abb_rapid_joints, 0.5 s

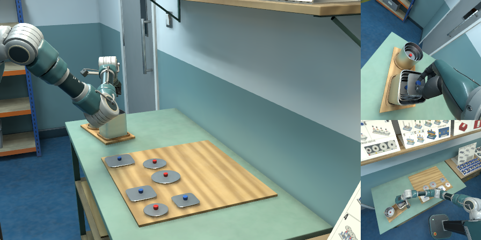R joints 25 33 -8 90 35 -74 -3, 609 -302 978, 1 -5 -100, 99 17 0, 3, tips 15 33 124, 16 58 126, 7 45 63, -10 43 56, -22 42 51. Torso joints 826. Base. Camera -1221 -682 1510, 95 4 -32, 3 -100 -2
MoveAbsJ [25.5,33.2,-8.1,90.0,35.2,-73.8,-3.3], vmax, fine, tool0;
g_MoveTo 3.4;
Set_thumb [15.2,33.2,123.9];
Set_index [15.7,58.3,125.7];
Set_middle [6.7,44.9,62.8];
Set_ring [-10.1,43.4,55.6];
Set_little [-21.6,41.9,50.6];
Set_torso [826.1];
Set_base [0.0,0.0,0.0];

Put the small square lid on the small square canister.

MoveAbsJ [23.2,32.1,-8.5,86.2,34.4,-68.8,-4.6], vmax, fine, tool0;
g_MoveTo 0.5;
Set_thumb [17.0,46.5,119.4];
Set_index [17.6,46.3,121.3];
Set_middle [6.6,44.3,62.9];
Set_ring [-10.4,42.8,55.7];
Set_little [-21.2,41.9,50.6];
Set_base [0.1,0.0,0.0];
